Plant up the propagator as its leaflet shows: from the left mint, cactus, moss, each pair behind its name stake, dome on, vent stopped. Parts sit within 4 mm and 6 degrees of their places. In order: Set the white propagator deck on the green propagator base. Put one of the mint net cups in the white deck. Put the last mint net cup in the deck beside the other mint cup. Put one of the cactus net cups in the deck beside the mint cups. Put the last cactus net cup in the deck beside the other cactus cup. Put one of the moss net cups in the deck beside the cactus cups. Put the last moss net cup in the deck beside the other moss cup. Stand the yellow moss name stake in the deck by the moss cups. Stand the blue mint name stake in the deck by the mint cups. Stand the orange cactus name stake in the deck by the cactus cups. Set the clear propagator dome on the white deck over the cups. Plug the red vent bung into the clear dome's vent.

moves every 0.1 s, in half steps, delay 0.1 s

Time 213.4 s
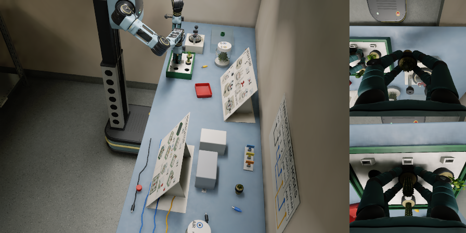C545 R512838729500600500516500599021t518482630i519519630m481519630r481483630e483763660 L510811781500600500515500599017t518516631i519483631m481481630r481518630e483730848

Rt500500499i500499500m500499500r500501500 Li502515494m502516494r502485494
Rt500498500i500502500m500502500r500498500 Li502515494m502516494r502484494
Rt500496500i500504500m500504500r500496500 Li502515494m502516494r502484494
Rt500496500i500504500m500504500r500496500 Li502515494m502515494r502484494
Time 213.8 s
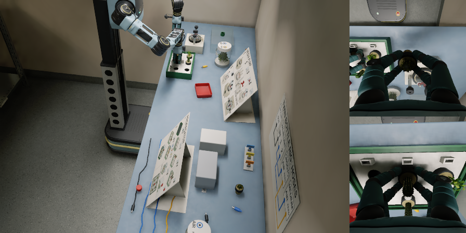C545 R512838729500600500516500599025t519480630i519521631m481520630r481481631e483763660 L510811781500600500515500599017t519516631i519483631m481481630r481518630e483730848

Li502515494m502515494r502484494
R499488498m500502500r500497500 Li502515494m502515494r502484494
R497464497t500498500i500501500m500502500r500497500 Li502515494m502515494r502484494
R497436497i500501500 L497494495i502515494m502515494r502484494
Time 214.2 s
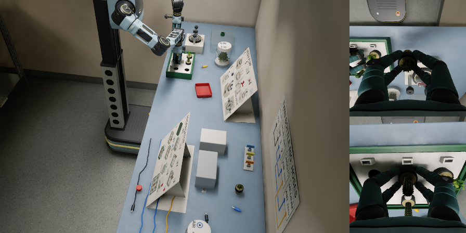C545 R512837729500600500516500599031t519477630i519524631m481524630r481477631e483763660 L510811781500600500515500599017t519516631i519483631m481481630r481518630e483730848

R495412494t500498501 L500484485t499491497i502515494m502515494r502484494
R493404481m500501501 L504480466i502515494m502515494r502484494
R487410454 L513484437i502515494m502515494r502484494
R482424423r500499500 L520490408i502515494m502515494r502484494
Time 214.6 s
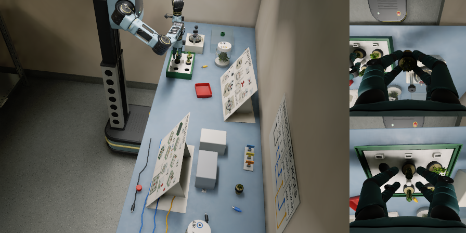C545 R511824727500600501516499599034t519474631i519525631m481525631r481475631e485759656 L510810778500600500515500599017t519516631i519483631m481481630r481518630e485730847

R475434392 L527496383i502515494m502516494r502484494e597514408
R470440374 L530498367i502515494m502516494r502484494e601512389
R466442364e447454379 L530498361i502515494m502515494r502484494e591516379
R465442362 L531498359i502515494m502515495r502484494e578518375
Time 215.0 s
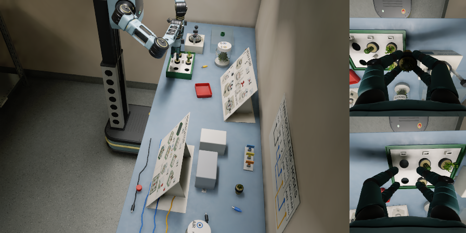C545 R508813711501600501516499599034t519474631i519525631m481526631r481475631e481754641 L515809760499600501515500599017t519516631i519483631m481481630r481518630e499732834

R463442361 L530498361i502515494m502515495r502484494e565520369
R463442361 L530498361499500498500i502515494m502516494r502484494e553518368
R465444362 L530498361i502515494m502516494r502485494e542518364
R464444364 L533500359i502515494m502516494r502485494e529518363
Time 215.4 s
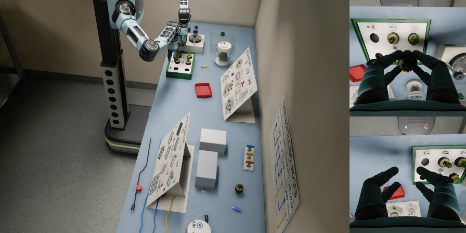C545 R502803686501600501516499599034t519474631i519525631m481526631r481474631e465743618 L521809735500600501515499599017t519516631i519483631m481481630r481518630e512736808

R466444366 L531502363i502515494m502516494r502484494e519514364
R468448377 L528514373i502515494m502516494r502484494
R474458402 L524534394i502515494m502516494r502484494
R481470432 L518556422i502515494m502516494r502484494
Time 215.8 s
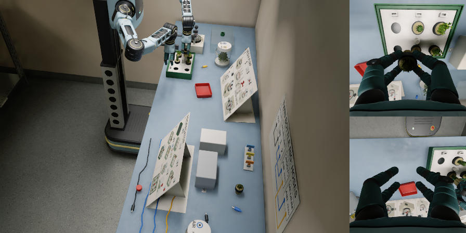C545 R498796668501600501516499599034t519474631i519525631m481526631r481474631e451736609 L526810716499600501515499599017t519516631i519483631m481481630r481518630e514737791

R488482463 L512574454i502515494m502516494r502485494
L508578480i502515494m502516494r502484494
L504572495i502515494m502516494r502484494
L501558502i502515494m502516494r502484494
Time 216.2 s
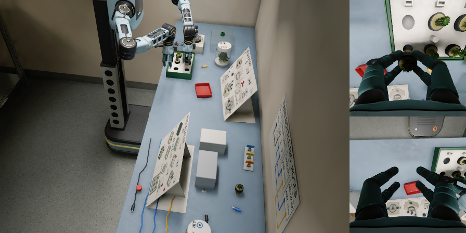C545 R496793661500600501516499599034t519474631i519525631m481526631r481474631e443732606 L528822707500600501515499599017t519516631i519483631m481481630r481518630e512743779

L499536504i502515494m502516494r502484494
Li502515494m502516494r502484494
Li502515494m502516494r502484494
Li502515494m502515494r502484494
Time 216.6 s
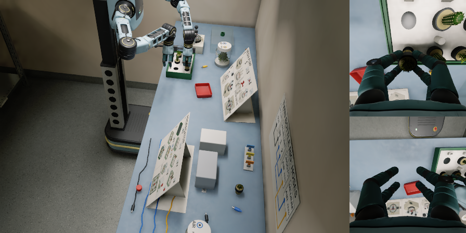C545 R496793661500600501516499599034t519474631i519525631m481526631r481474631e443732606 L528827707500600500515500599017t519516631i519483631m481481630r481518630e510747777

Li502515494m502515494r502484494
Li502515494m502515494r502484494
Li502515494m502515495r502484494
Li502515494m502515495r502484494
R498498506 Li502515494m502515495r502484494
Li502515494m502515495r502484494
Li502515494m502516494r502484494
Li502515494m502516494r502484494
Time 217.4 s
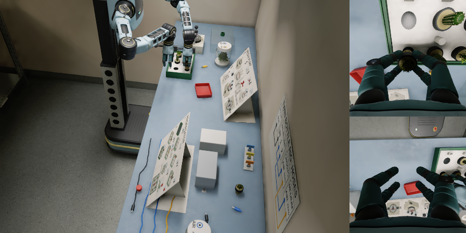C545 R496793661500600501516499599034t519474631i519525631m481526631r481474631e443732606 L528828707500600500515500599017t519516631i519483631m481481630r481518630e510747777

Li502515495m502516495r502484494
Li502515495m502515495r502484494
Li502515494m502515495r502484494
Li502515494m502516494r502484494
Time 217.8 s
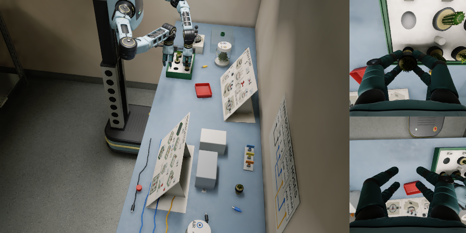C545 R496793661500600501516499599034t519474631i519525631m481526631r481474631e443732606 L528828707500600500515500599017t519516631i519483631m481481630r481518630e510747777

L499510504i502515494m502516494r502484494
L500524506i502515494m502516494r502484494
L500538506i502515494m502515495r502484494
L498542506i502515494m502515495r502484494
L499544504i502515494m502516495r502484494
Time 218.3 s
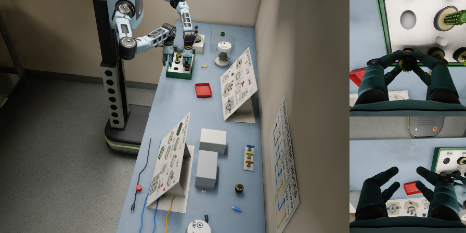C545 R496793661500600501516499599034t519474631i519525631m481526631r481474631e443732606 L528831707500600500515500599017t519516631i519483631m481481630r481518630e510749777

L499542504i502515494m502516494r502485494
L499530504i502515494m502516494r502484494
Li502515494m502515494r502484494
Li502515494m502515494r502484494
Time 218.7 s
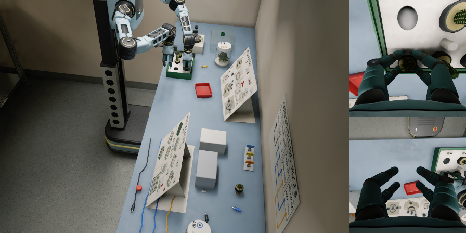C545 R496793661500600501516499599034t519474631i519525631m481526631r481474631e443732606 L528838708500600500515500599017t519516631i519483631m481481630r481518630e508752775

Li502515494m502515494r502484494
Li502515494m502515495r502484494
Li502515494m502515495r502484494
Rt500497500i500504501m500504500r500496501 Lt499492497i502513495m502513495r502487495
R506484502499500498500t500496500 L498502501t500497499i501505498m501506498r501494498
R517466499497500495500i500504500r500496500 Lt500501500i500499500m500499500r500501500
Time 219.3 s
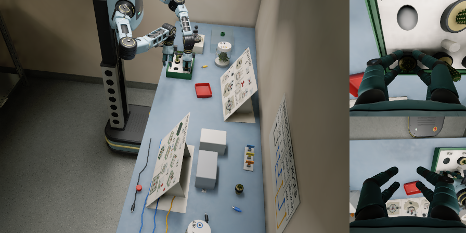C545 R496793661500600501516499599037t519473631i519526631m481527631r481473631e443732606 L528838708500600500515500599017t518516631i519483631m481481630r481518630e508753775

R532440497497500491500 Lt500503500i500497500m500497500r500503500
R545420495497500489500 Lt500505500i500495500m500495500r500504500
R547418498497500489500i500501500 Lt500509500i500492500m500492500r500507500
R540428498497500489500 L499498504t500509500i500492500m500492500r500508500
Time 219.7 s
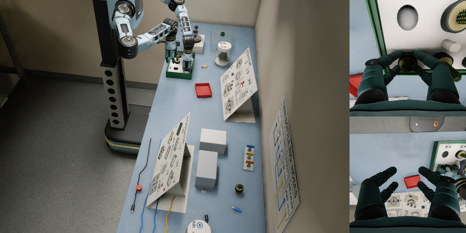C545 R502783660505600499516500599042t519471631i519529631m481529631r481470631e445730606 L528838708500600500515500599023t519519631i519480631m481477630r481522631e507753775

R525452499 L499480504t500509500i500492500m500497500r500504500e508484502
L499456504i500494500m500501500r500500501
L499426504t500500501i500499500r500498500
L500402506t500497500i500502500
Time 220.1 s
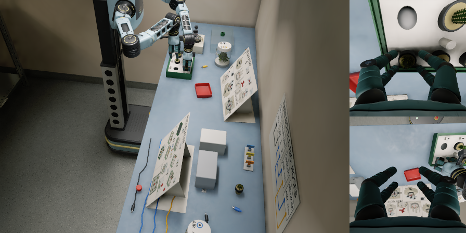C545 R506776660509600498516500599043t519471631i519529631m481529631r481470631e448729607 L528835708500600500515500599041t519529631i519472631m481473631r481527631e508751776

L508390523
L518388543499500498500m500501501
L530390566500500494500e523438576
L537390583499500491500e519432587
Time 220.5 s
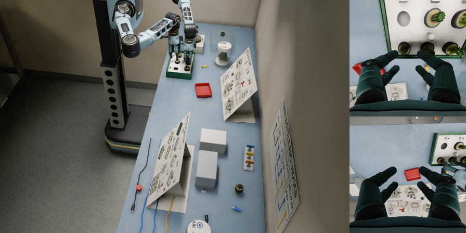C545 R506776660509600498516500599043t519471631i519529631m481529631r481470631e448729607 L530818711502600500515500599035t519526631i519474631m481474631r481526631e512743782

L541392592499500491500e511434595
L542392596500500492500
L542392596500500492500
L544392597500500492500
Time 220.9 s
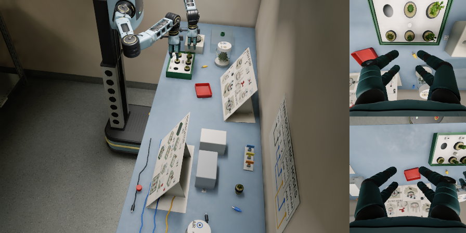C545 R506776660509600498516500599043t519471631i519529631m481529631r481470631e448729607 L537800725507600498515500599035t519526631i519474631m481474631r481525631e515733798

L544392597499500491500
L544392597499500489500
L542394596501500490500
L540398594501500490500
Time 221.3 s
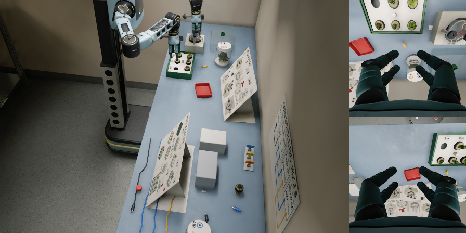C545 R506776660509600498516500599043t519471631i519529631m481529631r481470631e448729607 L544783740512599497515501599035t519526631i519474631m481474631r481525631e512725812

L534412579e473464554
R498498501 L527432563500500494500e477468541
L517456539e487480521
L508478521
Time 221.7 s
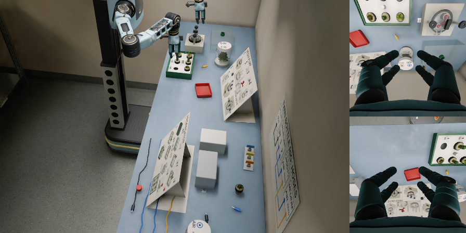C545 R506776660509600498516500599043t519471631i519529631m481529631r481470631e448729607 L550770752517599497516500599035t519526631i519474631m481474631r481525631e507719822

hold
L499496504
hold
hold
hold
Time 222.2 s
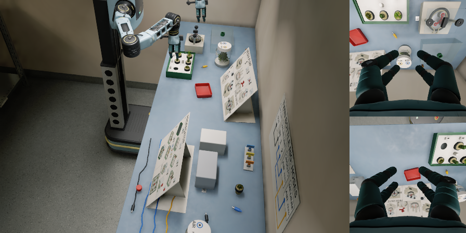C545 R506776660509600498516500599043t519471631i519529631m481529631r481470631e448729607 L551768754517598497515500599035t519526631i519474631m481474631r481525631e506718824

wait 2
B500497500
B500492500
B500488500
B500484500
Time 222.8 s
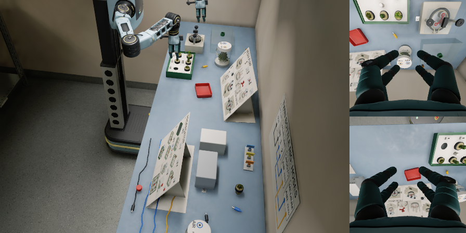C545 R506775659509600498516501599043t519471631i519529631m481529631r481470631e447729605 L551768753517598497515500599035t519526631i519474631m481474631r481525631e506718822

B499479500
B499475500
B499472500
B499468500
